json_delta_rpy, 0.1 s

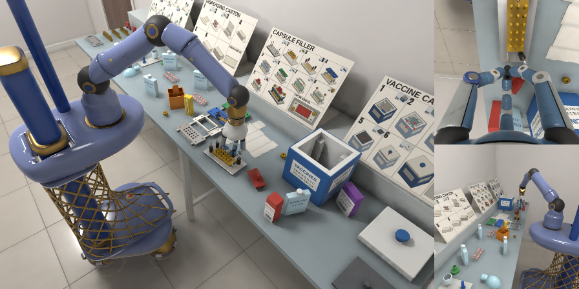R 370 -450 119, 0 2 -100, 91 -42 -1, 9, tips 0 -11 146, 12 7 146, -10 6 145. Base. Camera -156 -1031 906, 44 57 -69, 79 -61 0

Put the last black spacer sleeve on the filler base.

{"arm": {"position": {"x": 0.6, "y": 1.9, "z": -2.7}, "grip": 0.00}}
